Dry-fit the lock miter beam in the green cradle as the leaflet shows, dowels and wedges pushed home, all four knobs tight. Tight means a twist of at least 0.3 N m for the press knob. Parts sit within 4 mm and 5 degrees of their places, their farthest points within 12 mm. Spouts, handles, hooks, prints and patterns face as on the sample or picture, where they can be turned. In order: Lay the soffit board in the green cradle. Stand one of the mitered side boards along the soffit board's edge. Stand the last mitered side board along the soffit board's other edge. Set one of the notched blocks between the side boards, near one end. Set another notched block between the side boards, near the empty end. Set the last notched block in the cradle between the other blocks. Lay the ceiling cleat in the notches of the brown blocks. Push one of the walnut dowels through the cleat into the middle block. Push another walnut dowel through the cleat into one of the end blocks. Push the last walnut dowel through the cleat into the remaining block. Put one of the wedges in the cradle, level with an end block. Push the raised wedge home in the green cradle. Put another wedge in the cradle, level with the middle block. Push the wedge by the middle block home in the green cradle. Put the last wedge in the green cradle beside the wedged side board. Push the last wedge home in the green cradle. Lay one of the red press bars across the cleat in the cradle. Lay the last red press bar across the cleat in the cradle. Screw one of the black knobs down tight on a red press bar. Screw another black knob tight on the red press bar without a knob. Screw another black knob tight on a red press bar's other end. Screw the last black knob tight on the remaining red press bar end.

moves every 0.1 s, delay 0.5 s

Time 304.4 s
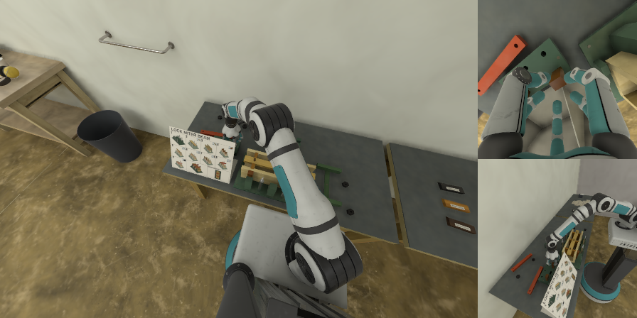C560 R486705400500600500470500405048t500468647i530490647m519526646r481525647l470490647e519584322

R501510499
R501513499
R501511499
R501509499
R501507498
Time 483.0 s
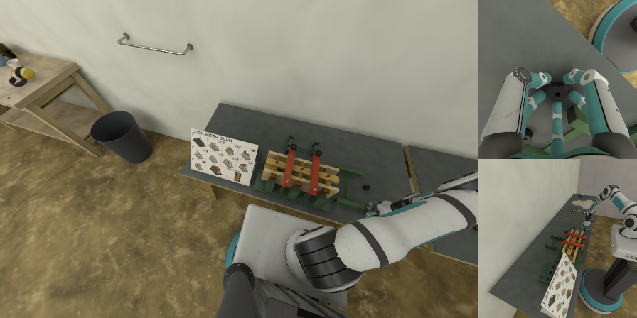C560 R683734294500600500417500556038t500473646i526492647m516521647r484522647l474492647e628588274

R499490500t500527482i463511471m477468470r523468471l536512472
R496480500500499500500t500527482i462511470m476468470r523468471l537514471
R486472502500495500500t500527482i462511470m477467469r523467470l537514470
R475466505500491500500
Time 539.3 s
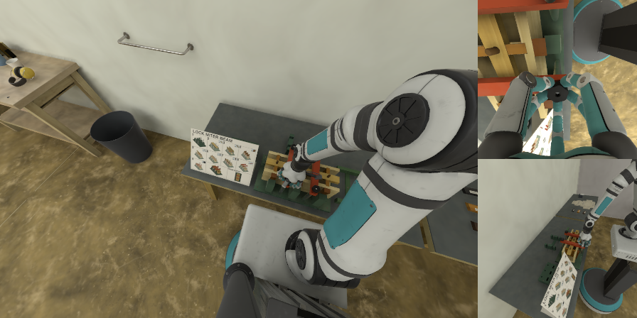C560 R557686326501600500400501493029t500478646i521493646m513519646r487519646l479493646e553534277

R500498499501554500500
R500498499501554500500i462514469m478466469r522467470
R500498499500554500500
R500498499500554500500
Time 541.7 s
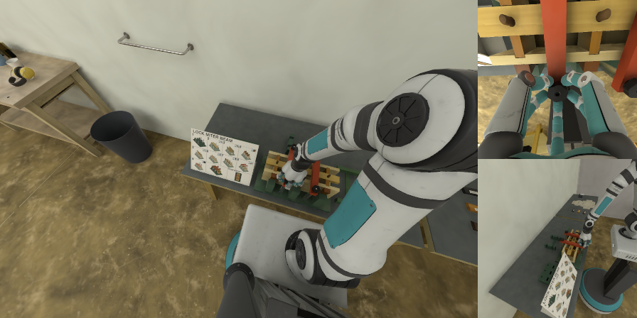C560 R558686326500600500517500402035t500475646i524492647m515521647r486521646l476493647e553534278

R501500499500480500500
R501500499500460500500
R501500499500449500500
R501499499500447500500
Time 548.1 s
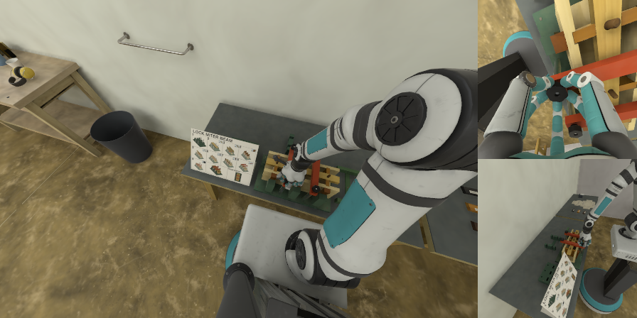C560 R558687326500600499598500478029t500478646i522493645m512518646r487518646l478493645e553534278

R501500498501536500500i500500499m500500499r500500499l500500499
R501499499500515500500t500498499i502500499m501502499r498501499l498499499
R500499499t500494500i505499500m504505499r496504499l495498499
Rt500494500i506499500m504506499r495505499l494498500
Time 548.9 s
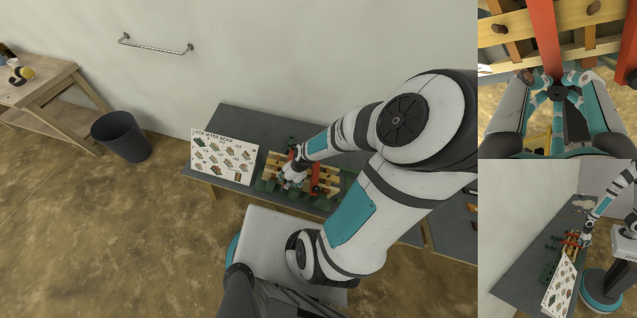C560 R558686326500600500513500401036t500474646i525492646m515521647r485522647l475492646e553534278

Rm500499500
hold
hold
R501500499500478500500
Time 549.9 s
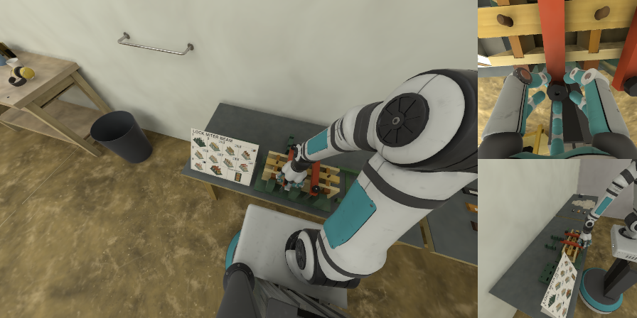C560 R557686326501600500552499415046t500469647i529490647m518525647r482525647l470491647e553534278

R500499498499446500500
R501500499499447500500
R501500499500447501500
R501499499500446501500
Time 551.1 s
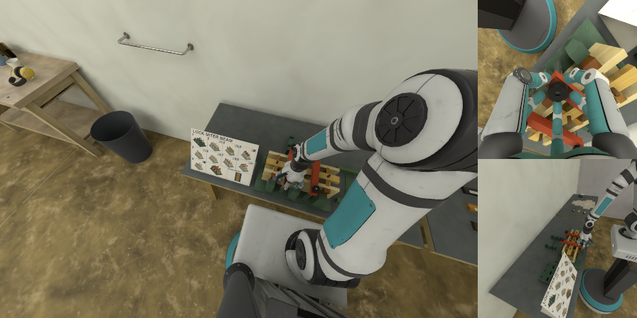C560 R558686326502600499531500595046t500469647i529490647m518525647r482525647l470491647e553534278

R501499499500447501500
R501499499500447500500
R501499499500447500500
R501499499499448500500
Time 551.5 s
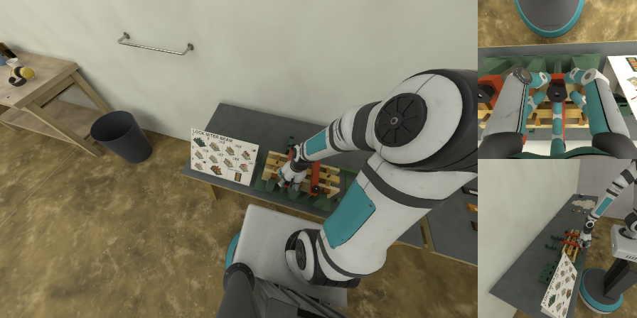C560 R557686326502600500454501589046t500469647i529490647m518525647r482525647l470491647e553534278

R501499499500449500500
R501500499500449500500
R501500499500449500500
R501499499500449500500
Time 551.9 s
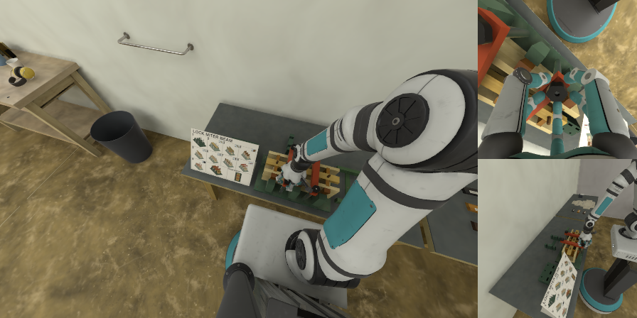C560 R557686325501600500405501530046t500469647i529490647m518525647r482525647l470491647e553534278

R501499499500448500500t500503500i497501500m498497500r502497500l503501500
R501499499499447500500t500507500i493502500m496495500r504494500l507502500
R501499499499455500500t500510500i490503500m494492500r506491500l510503500
R501499499500475500500t500505500i495502500m497496500r503495500l505501500
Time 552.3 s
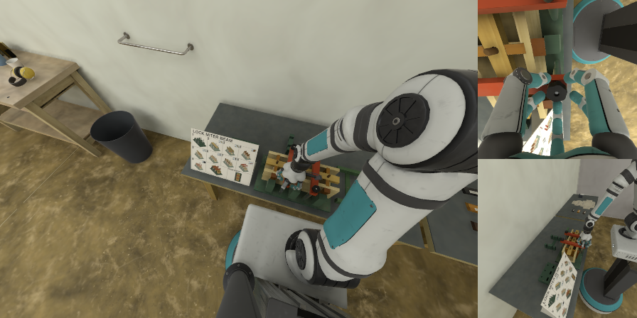C560 R557687326501600500410501457046t500469647i529490647m518525647r482525647l470491647e553534278

Rt500500499i499500500m497495500r504495500l506502500
Rt500510495i486504493m492489494r509488493l513504493
Rt500522488i471509482m483477483r518476481l528509482
R501500499500508500500t500528484i464511474m480472475r521471474l535512474
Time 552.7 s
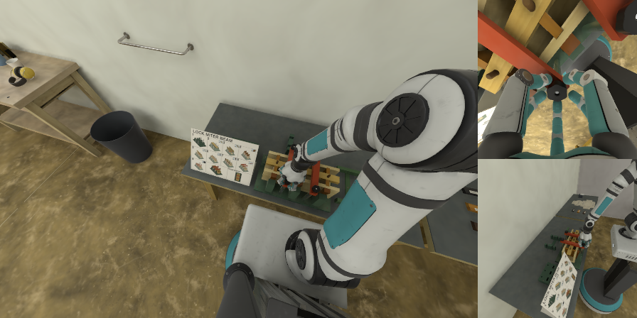C560 R557686326501600500462500408036t500475647i525492647m515521647r485521647l475492647e553534278

R501500499500528500500t500524487i468510479m482475480r518474479l530511479
R501499499501545500500t500524486i468509478m482475479r518473478l531511478
R501499498501553500500t500526484i465510475m480473476r520471475l533512475
R501499498501554500500t500529481i462511470m478470471r522468470l537513470
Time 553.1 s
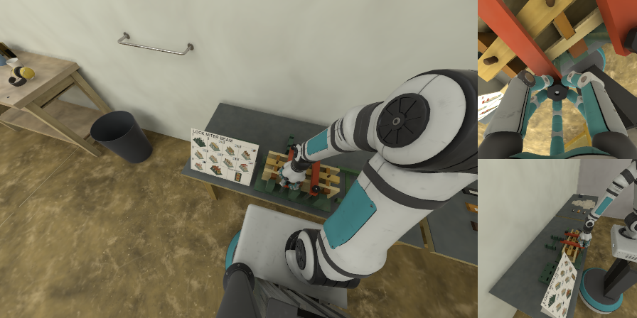C560 R557686326501600500468500405030t500476646i523493647m513518647r487518647l478492647e553534278

R501499498500554500500t500530480i460511469m477469470r523467468l538513469
R501499498500553500500
R501499498501553500500i461511469r522466468l538513468
R501499498501554500500
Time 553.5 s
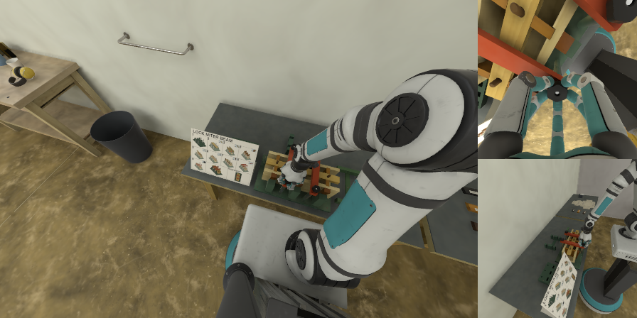C560 R557687326501600500422501437029t500477646i522493646m513518646r488518647l478493646e553534278

R501499498500554500500
R501499498500553500500
R501499498501553500500
R501499498501554500500
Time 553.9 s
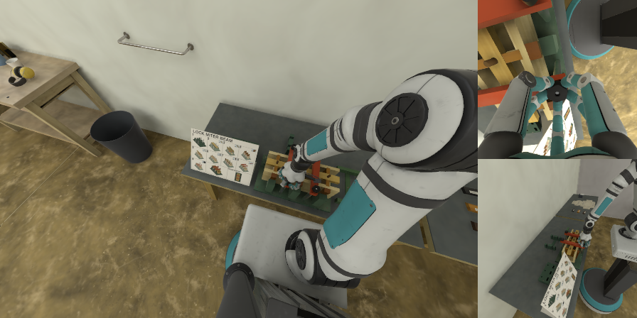C560 R558687326501600501402501520029t500477646i522494646m513518646r487518647l478493646e553534278

R501499498500554500500
R501499498500554500500i461509470m478468470
R501499498501553500500
R500499498501553500500
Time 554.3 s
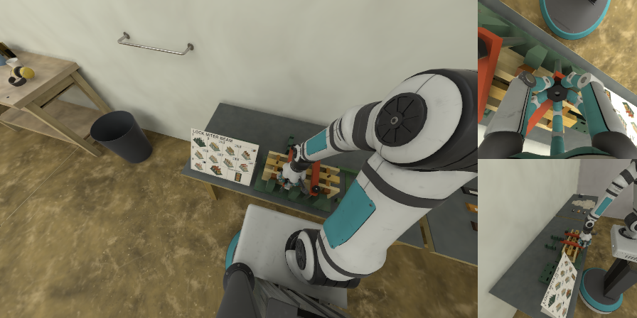C560 R558687326502600500437501578029t500477646i522494646m513518646r487518647l478493646e553534278

R500498498500554500500
R500498498500554500500
R500499498500553499500
R500498498501553499500
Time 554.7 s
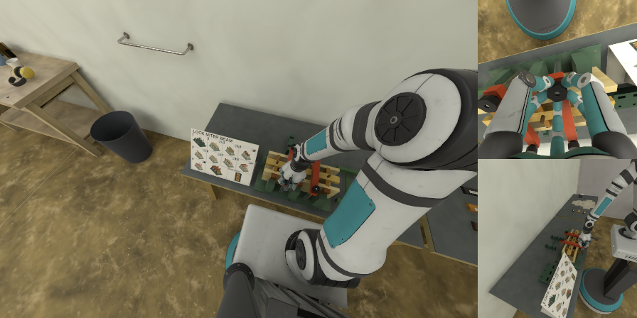C560 R558687326501600500511500599029t500477646i522494646m513518646r488518647l479493646e553534278

R500498498501554500500
R500498498501554500500
R500498498500553500500
R500498498500553500500
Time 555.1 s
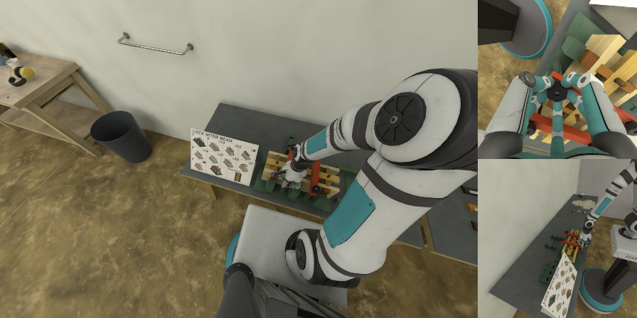C560 R557687326501600499584500554029t500477646i522494646m513518646r488518647l478493646e553534279

R500498498500554500500t500522488i470507481m483476481r516473480l529510480
R500498498500554499500t500507497i490502496m494492496r505491496l509503496
R500498498500553499500t500499500i500500501m500500501r500501500l500500501
R500499499501553500500i500500499m500501500l499500500
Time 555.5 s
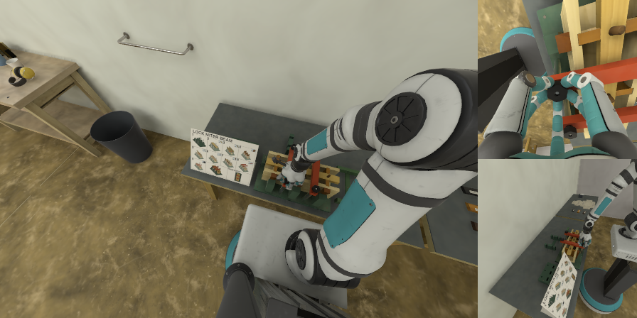C560 R557687326500600499599500488029t500477646i522493646m513518646r488518647l479493646e553534278

R500499499501551500500t500500499i500500499r499500499
R501499499500534500500t500500499i500500499m499500499r499500499l500499499
R501499499500514500500t500497499i502500499m500502499r498501499l498498499
Rt500494500i505499499m503506499r494505499l494497499
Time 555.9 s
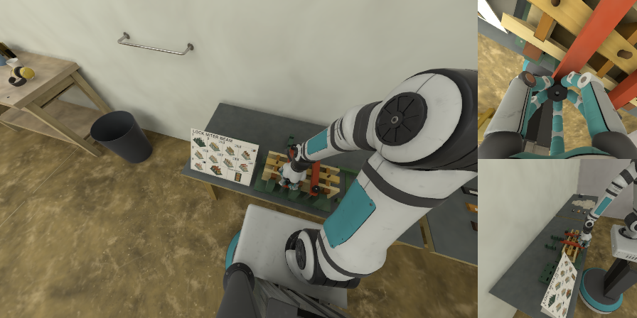C560 R557687325501600499562499421031t500476647i523493647m514519647r487520647l478493647e553534278

Rt500493500i505499500m503507499l494497500
Rt500496500m503505500r496503500l496499500
R501499499500497500500t500500501m501502501
R501500499500480500500
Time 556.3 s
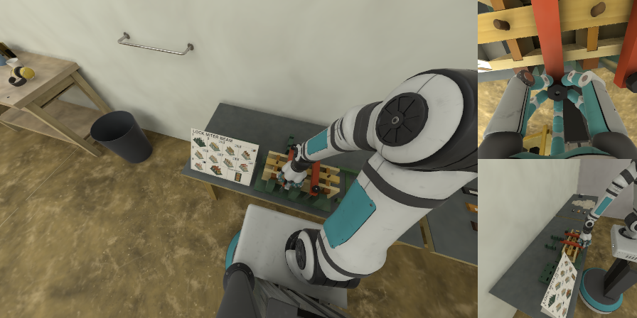C560 R557687326500600500516500401035t500474646i525492647m516520647r486522647l476492647e553534278

R501500499500460500500
R500499499500450500500
R500499499499448500500
R501499498499447501500
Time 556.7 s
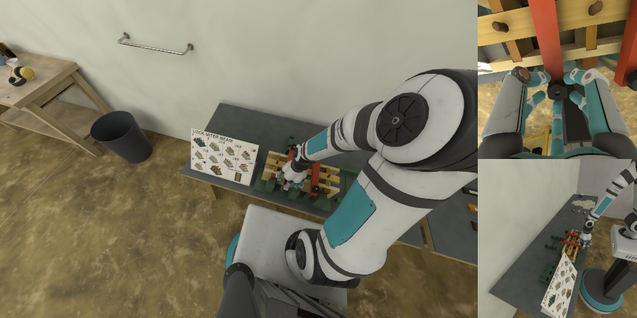C560 R557686326500600500518500402047t500468646i529491646m518526646r481525646l471490646e553534278

R501499499499447501500
R501499499500447500500
R501500499500445500500
R501500498500445501500
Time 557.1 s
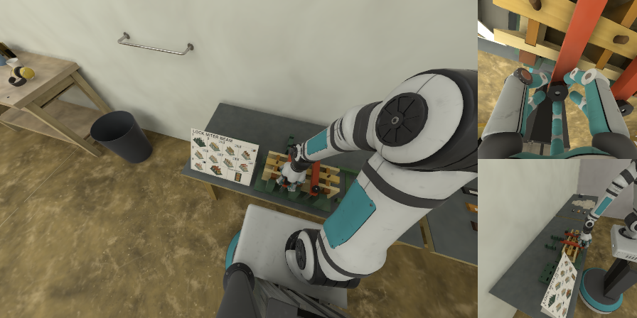C560 R557687326501600499574499433046t500469647i529491646m518525647r481525646l471490646e553534278

R501499499499445501500
R501499499499445500500
R501499499500446500500
R501500498500447500500
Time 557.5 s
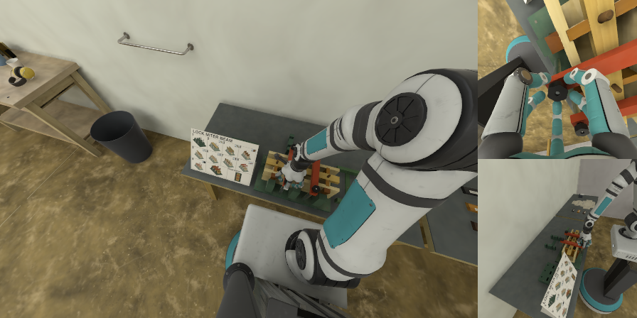C560 R557687326501600499600499506046t500469647i529491646m518525647r481525646l471490646e553534278

R501499498500447500500
R500499499499447500500t500504499i497500500m498497499r502498500l502501500
R500499499499447500500t500508499i494501500m496494499r504495500l505502500
R501500499500455501500t500511499i491503500m494491499r506493500l509503500
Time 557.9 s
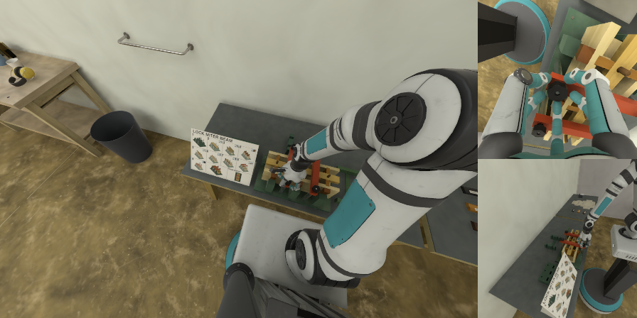C560 R557687326501600499565500576046t500469647i529491646m518525647r481525646l471490646e553534278

R501500499500475501500t500505500i491503500m494492500r506492500l510503500
Rt500499500i495502500m498497500r500501500l504501500
Rt500504499i496501498m497496498r504496498l504502498
R501500499t500517492i480506488m488483488r514482488l520508488
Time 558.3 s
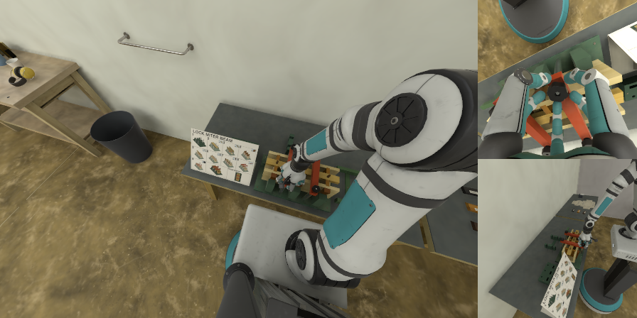C560 R557687325502600499483501599038t500475646i526491647m516522646r483523646l473491646e553534278

R501500499500509500500t500527484i467511475m480472476r522471476l533512475
R501499499500528500500t500523487i471509480m482474480r520474480l530511480
R501499499501545500500t500523486i471509480m481475480r519474480l529510480
R501498499501552499500t500521487i472509481m481476481r517474481l528509482
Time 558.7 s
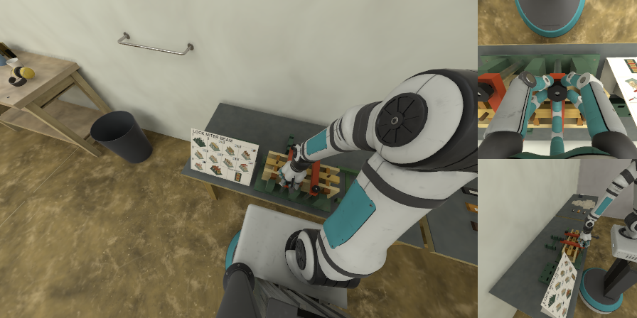C560 R557687326501600500470501595034t500476647i523493648m514520647r484521647l477492647e553534278

R501498499500553500500
R501498499500554500500t500523486i470510479m478476479r517473479l529508480
R501498499501555500500t500526484i467513476m475474475r518469476l533507477
R501498499501556499500t500528481i465516471m471473471r518466472l537504473
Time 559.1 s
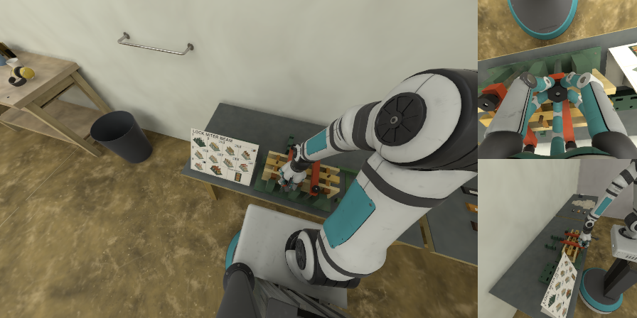C560 R557687325501600499506501600030t500478646i521493646m515518646r487520646l479494646e553534278

R501498499501556500500t500529480i465519469m469473469r517463470l539502471
R501498499501556500500i465521469m467475469r514463471l539499471
R501498499500557500500i467523470m465477469r512461471l539496471
R501497499500557499500i468525470m463479470r510461471l540493471
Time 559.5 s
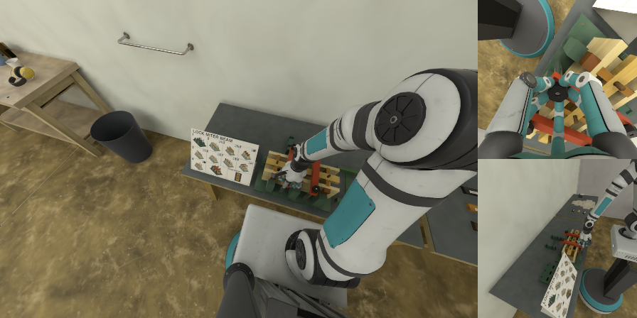C560 R557687325501600499581500558030t500479646i519489646m519515646r491522646l478498645e553534278

R501499499500500500500i469527470m462480470r508460471l540490471
Rt501529480i470529470m460482470r507459471l541488471
hold
hold
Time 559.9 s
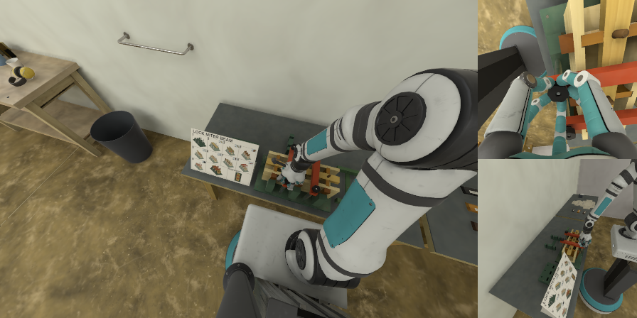C560 R557687325500600499598500481030t500479646i518486645m522511645r495523645l479501644e553534279

hold
Rt501528481i469525471m466478470r514462470l542495469
Rt500514492i483513488m481487488r509480488l523499488
Rt500499500i499500500m500499500r500499500l501500500
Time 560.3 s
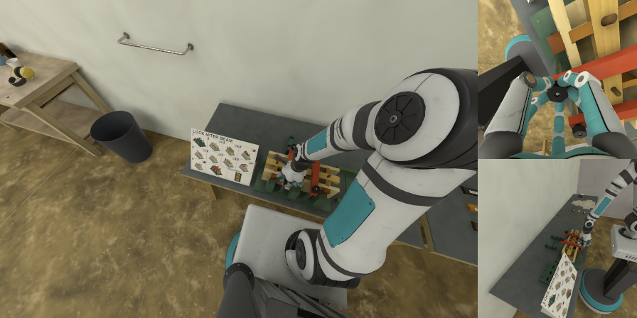C560 R557687326500600499600500493029t500479646i519489645m517515645r489521646l477496646e553534279

Ri501500500m500501500r499500500l500499500
Rm500501500r499500500l500499500
Rt500500499l500498500
Rt500499499i501501499m499501499r499500499l499498499
Rt500495500i505501500m500505500r496503500l496496500
Rt500492500i509501500m501509500r493504500l493494500
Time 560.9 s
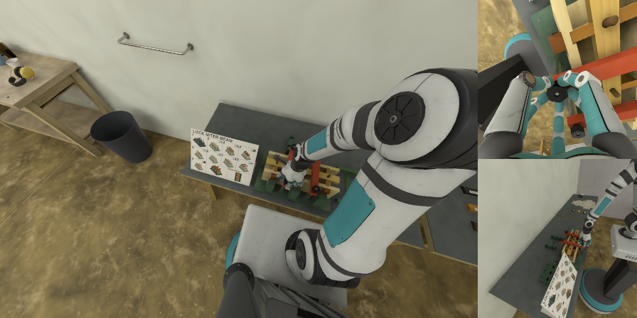C560 R557687326500600499600500493033t500476646i520487646m519515646r489523646l476497646e553534279

Rt500493501i510502501m501510501r493503501l495496501
Ri506502501m499509501
Rm499503501r499500501
Rl500499500
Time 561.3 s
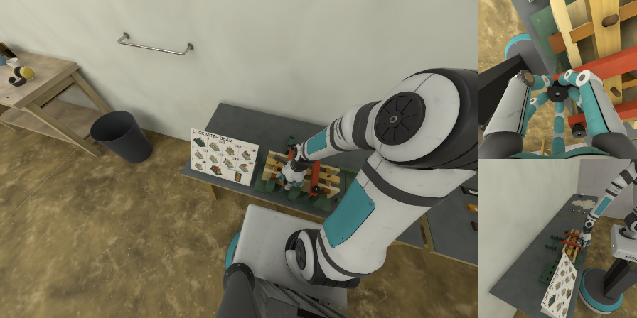C560 R557687325500600499600500492036t500475646i522487645m520517646r488524646l475495646e553534279

R501494499m499499500r500499500
R501486499
R501474498
R501464499
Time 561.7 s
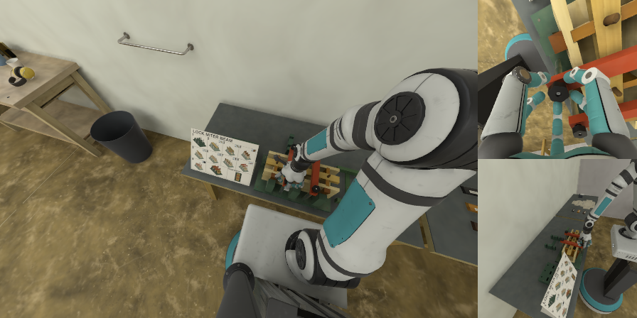C560 R557687325500600499600500491049t500468646i531490646m520527647r481526647l470491646e553534279

R500457499
R500453499
R501455499
R501460499
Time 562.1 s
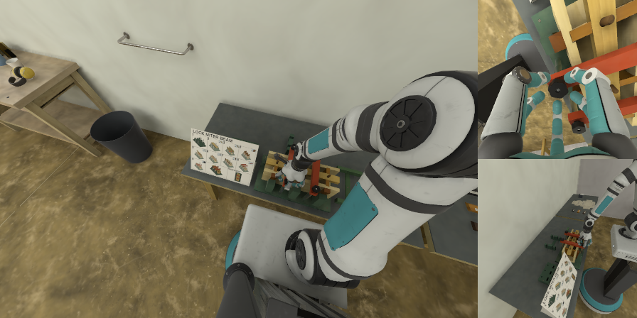C560 R557679325500600499600500492048t500468647i531490647m519526647r481525647l470490646e552532272

R501469499
R501478500
R501487500
hold
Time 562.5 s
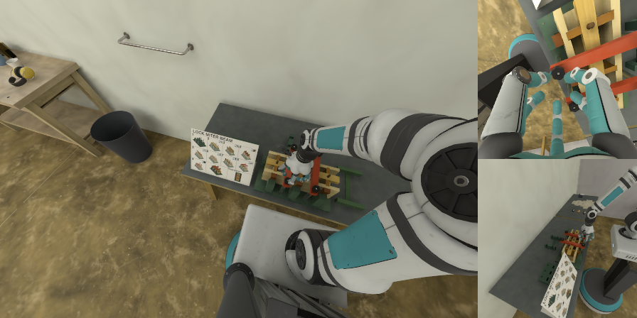C560 R557663325500600499600500492048t500468647i531490647m519526647r481525647l470490646e551528254

hold
hold
hold
hold
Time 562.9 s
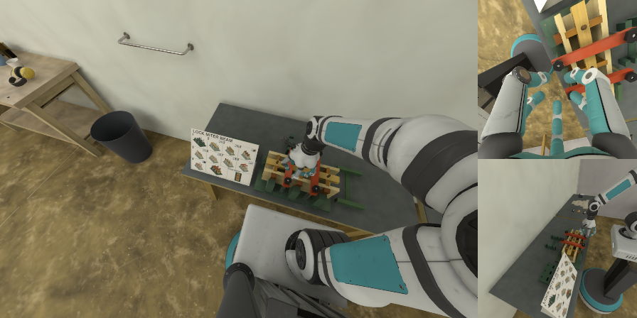C560 R557653325500600499600500492048t500468647i531490647m519526647r481525647l470490646e550528246

R501500500
hold
hold
hold
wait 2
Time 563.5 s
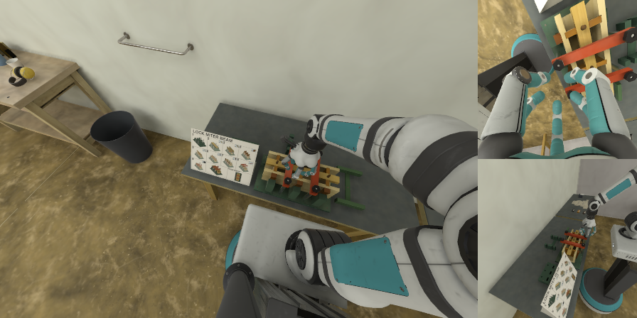C560 R557652326500600499600500491048t500468647i531490647m519526647r481525647l470490646e550528246

hold
hold
hold
hold
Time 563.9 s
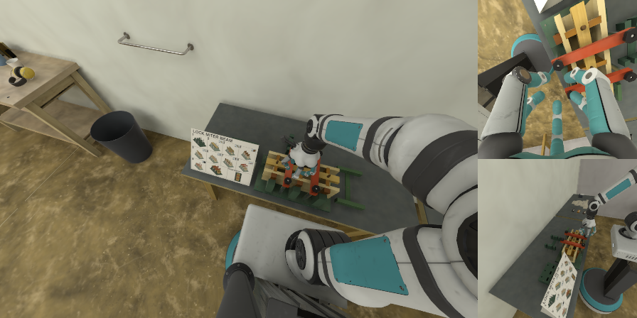C560 R557652326500600499600500491048t500468647i531490647m519526647r481525647l470490646e550528246

hold
hold
hold
hold
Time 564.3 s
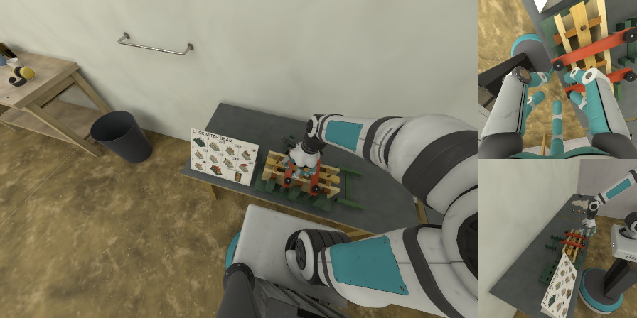C560 R557653326500600499600500491048t500468647i531490647m519526647r481525647l470490646e550528246

done
